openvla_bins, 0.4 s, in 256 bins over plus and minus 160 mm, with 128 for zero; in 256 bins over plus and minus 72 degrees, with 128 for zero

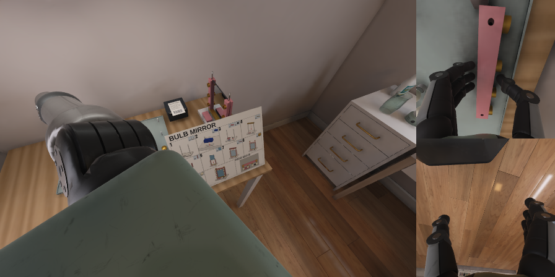R 263 922 700, 8 67 74, 73 -54 42, 126, tips 0 -79 143, 23 77 145, 0 78 144, -23 78 145. L -614 -9 871, 1 63 77, -31 -73 61, 39, tips 0 29 145, 23 -28 147, 0 -28 147, -23 -28 147. Base. Head 49 53. Camera 1486, 0 -60 -80

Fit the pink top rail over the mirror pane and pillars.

128 128 128 128 128 128 255 128 128 128 128 128 128 128 128 128 128 128 128 128 128 128 128 128 128 24 128 119 125 128 134 127 128 134 127 128 134 127 128 128 128 128 128
